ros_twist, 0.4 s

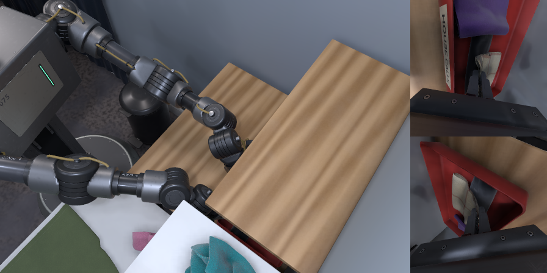R 818 8 848, 50 34 -79, -74 -30 -60, 4. L 831 81 847, 63 -19 -75, 72 -22 66, 4. Base. Camera 857 -269 1842, -23 41 -88, 90 44 -3

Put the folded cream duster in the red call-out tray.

right_twist: {linear: {x: -0.001, y: 0.001, z: -0.004}, angular: {x: 0.02, y: -0.02, z: -0.03}}
right_gripper: {position: 0.004}
left_twist: {linear: {x: 0.000, y: 0.001, z: -0.004}, angular: {x: 0.01, y: 0.06, z: 0.00}}
left_gripper: {position: 0.004}
cmd_vel: {linear: {x: 0.000, y: 0.000}, angular: {z: 0.000}}
